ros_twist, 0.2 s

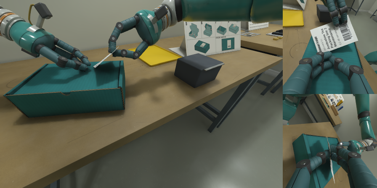R 482 69 142, -55 76 -36, 23 55 81, 0, tips 0 -6 144, 12 5 146, -12 6 146. L 483 170 98, 3 -79 -61, -98 -15 13, 0, tips 0 7 145, 12 -4 146, -12 -1 141. Base. Head 0 40. Camera 192 0 235, 77 0 -64, 0 -100 0

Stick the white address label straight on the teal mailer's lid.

right_twist: {linear: {x: 0.015, y: 0.006, z: 0.018}, angular: {x: 0.00, y: 0.00, z: 0.00}}
right_gripper: {position: 0.000}
right_thumb: {thumb_x: 0.000, thumb_y: 0.000, thumb_z: 0.000}
right_index: {index_x: 0.000, index_y: 0.000, index_z: 0.000}
right_middle: {middle_x: 0.000, middle_y: 0.000, middle_z: 0.000}
left_twist: {linear: {x: 0.000, y: 0.000, z: 0.000}, angular: {x: 0.00, y: 0.00, z: 0.00}}
left_gripper: {position: 0.000}
left_thumb: {thumb_x: 0.000, thumb_y: 0.000, thumb_z: 0.000}
left_index: {index_x: 0.000, index_y: 0.000, index_z: 0.000}
left_middle: {middle_x: 0.000, middle_y: 0.000, middle_z: 0.000}
cmd_vel: {linear: {x: 0.000, y: 0.000}, angular: {z: 0.00}}
head: {pan: 0.00, tilt: 0.00}
